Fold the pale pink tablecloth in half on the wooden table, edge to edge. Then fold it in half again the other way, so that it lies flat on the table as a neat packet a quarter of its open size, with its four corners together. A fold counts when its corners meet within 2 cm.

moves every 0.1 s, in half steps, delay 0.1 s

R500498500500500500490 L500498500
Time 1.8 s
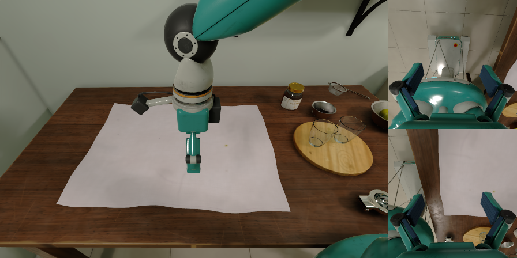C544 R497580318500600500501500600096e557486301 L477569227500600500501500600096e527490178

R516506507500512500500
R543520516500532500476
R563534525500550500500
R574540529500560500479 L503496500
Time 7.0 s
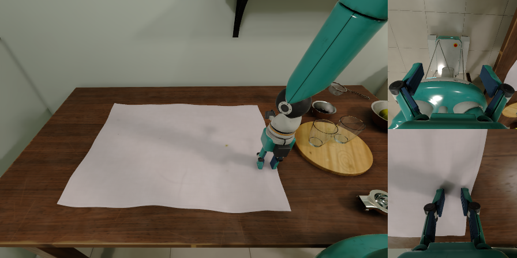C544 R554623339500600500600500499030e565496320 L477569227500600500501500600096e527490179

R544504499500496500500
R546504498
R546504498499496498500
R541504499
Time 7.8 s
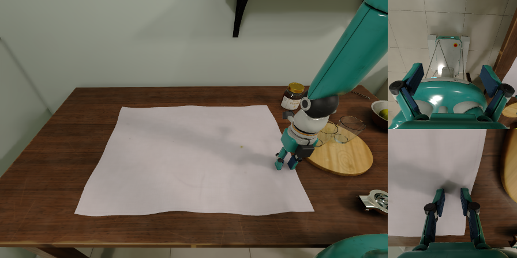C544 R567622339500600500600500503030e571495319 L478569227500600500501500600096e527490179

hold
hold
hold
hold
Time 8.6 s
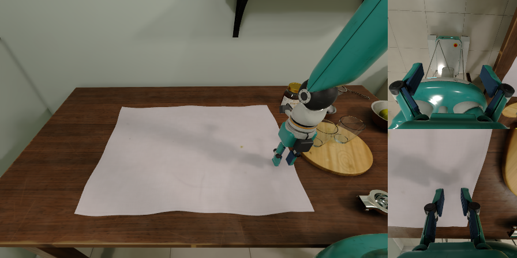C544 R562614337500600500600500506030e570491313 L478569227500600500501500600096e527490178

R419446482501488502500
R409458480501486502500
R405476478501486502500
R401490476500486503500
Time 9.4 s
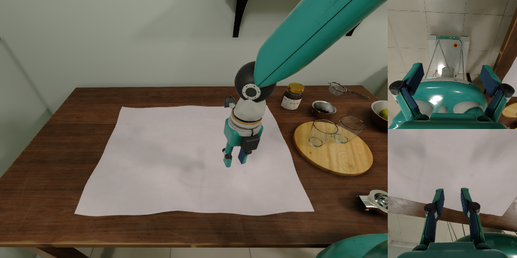C544 R522603328498600503597501526030e562487305 L477569227500600500501500600096e527490178

R400500477500484503500
R398500476501484502500
R400500475501486502500
R401500476503486503500
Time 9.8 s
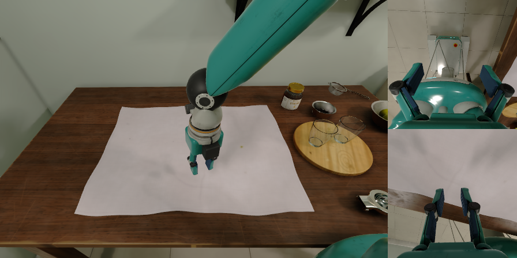C544 R499603324498600504593501537030e550491308 L477569227500600500501500600096e527490178

R403498478503486503500
R403498478500486503500
R401498476500486503500
R400498477503486503500
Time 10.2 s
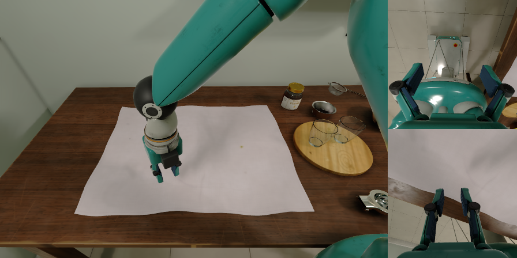C544 R477603319496600504588501547030e536497308 L477569227500600500501500600096e527490178

R401498479503484503500
R403498478501484502500
R403498478501486502500
R401500476503486503500
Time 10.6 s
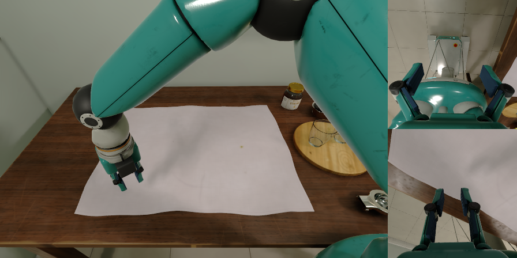C544 R455603314495600505582501557030e521506304 L477569227500600500501500600096e527490178

R403504478504486502500
R404512479504486502500
R407522479503486503500
R412528480503488503500
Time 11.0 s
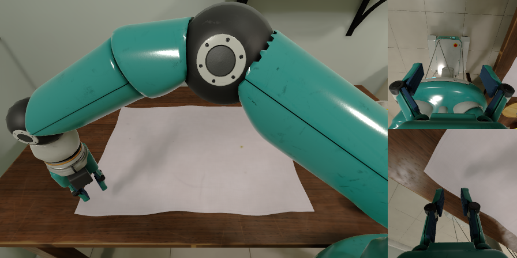C544 R434606309494600507576500565030e506520298 L477569227500600500501500600096e527490178

R426530484503490503500
R444528490501492502500
R469514495
hold
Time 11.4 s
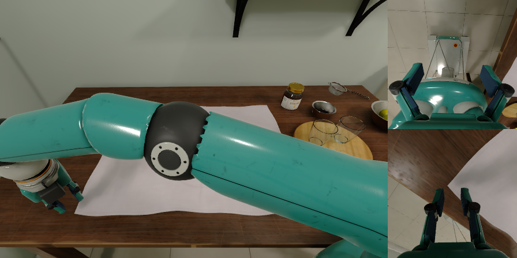C544 R419613306494600507571499570030e494542290 L477569227500600500501500600096e527490178

hold
hold
hold
hold
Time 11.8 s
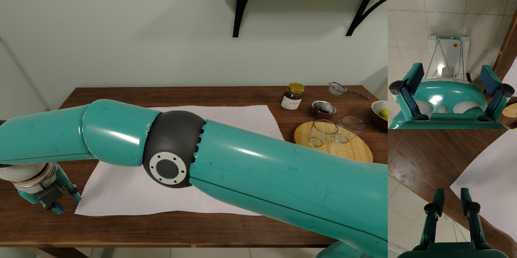C544 R419613306493600507571500570030e493545290 L477569227500600500501500600096e527490178

R501496502
hold
hold
hold
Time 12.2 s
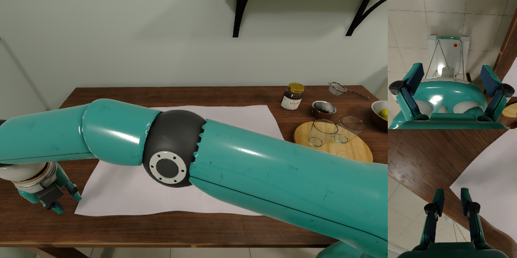C544 R419613306493599507571500570030e493544290 L477569227500600500501500600096e527490179

R502514499500504500500
R503530497499508498500
R503538497499508498500
R502536499497506500500
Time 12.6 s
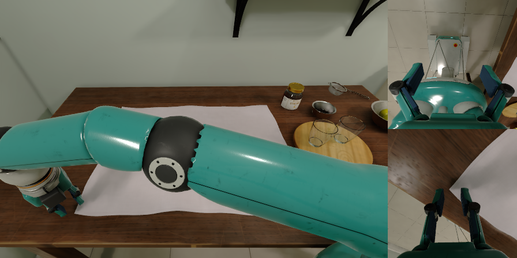C544 R419617305494600507574500568030e493547289 L477569227500600500501500600096e527490179

R503530500
R503520500500502500493
R504508502
R505506503500500500485
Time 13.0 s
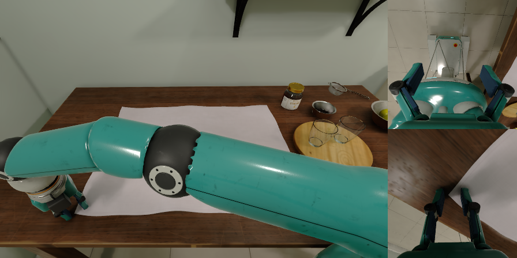C544 R419623306494600507575500566030e492551290 L478569227500600500501500600096e527490178

R508506506
R507504505500500500483
R507504505
R507504505500500500495
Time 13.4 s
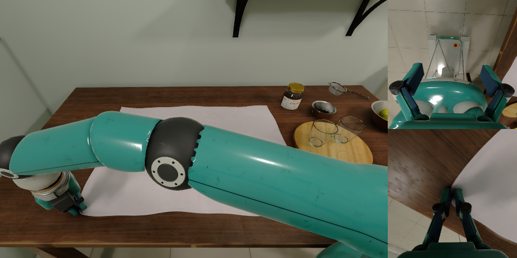C544 R420623307494600507575500566008e493549291 L478569227500600500501500600096e527490179

R510504505
R510504505
hold
R504502502
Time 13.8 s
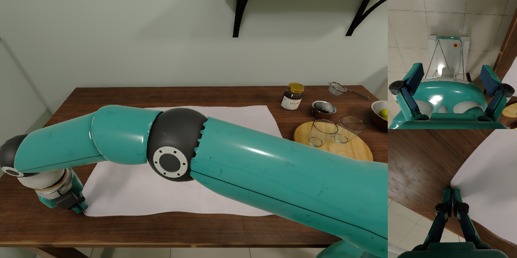C544 R422623308494600507575500566002e494546292 L478569227500600500501500600096e527490179

R501500502
R504498502
R508490501498502501500
R516480500498504501500
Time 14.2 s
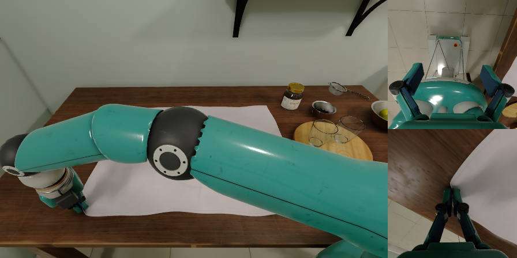C544 R422623308494600507576500565002e494546293 L477569227500600500501500600096e527490179

R523468499496506501500
R527462501496506501500
R528462502496508501500
R527464501496508501500
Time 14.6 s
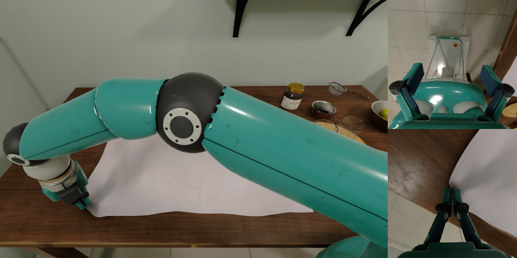C544 R427616308493600504578502562002e497536296 L477569227500600500501500600096e527490179

R516476500
hold
hold
hold
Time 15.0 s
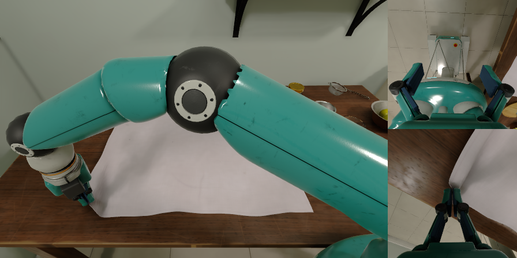C544 R430613308493600503580504560002e501529297 L477569227500600500501500600096e527490179

hold
R521478500498506501500
R540460500494512502500
R555444503491516502500
